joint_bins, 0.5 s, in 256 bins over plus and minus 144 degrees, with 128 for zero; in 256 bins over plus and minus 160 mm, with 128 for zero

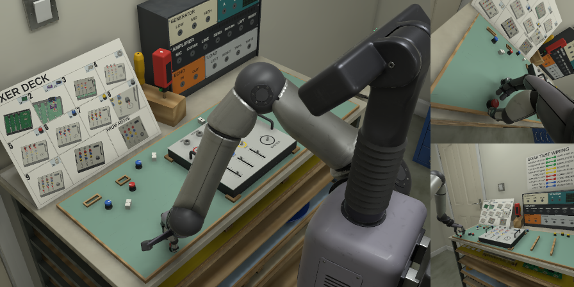R joints 132 -11 34 112 -88 -52 146, 444 -4 38, 0 0 -100, 78 -63 0, 26, tips 13 20 105, 20 59 105, 5 58 106, -8 34 56. Torso joints 727. Base. Camera -58 597 970, 42 -65 -64, -84 -54 0

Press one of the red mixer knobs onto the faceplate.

128 128 128 128 128 128 128 26 128 134 128 128 121 128 128 120 128 128 128 128 128 128 128 128
